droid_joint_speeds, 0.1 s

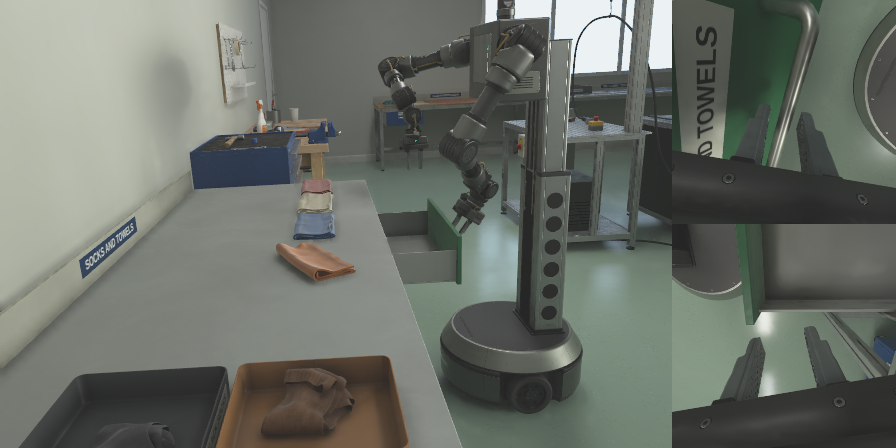R joints 81 28 -120 123 -60 -24 78, 354 -188 903, -2 7 -100, 98 21 0, 40. L joints 37 3 -138 88 -3 -83 51, 245 59 681, 55 0 -83, -83 0 -55, 28. Torso joints 868. Base. Camera 736 2097 1321, -2 -96 -27, -100 3 -5

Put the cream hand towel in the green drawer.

[0.00, 0.00, 0.00, -0.01, 0.00, 0.00, 0.00, 0.64, 0.01, 0.05, 0.05, 0.38, -0.02, -0.33, -0.04, 0.72, 0.000, 0.000, 0.000, 0.00]
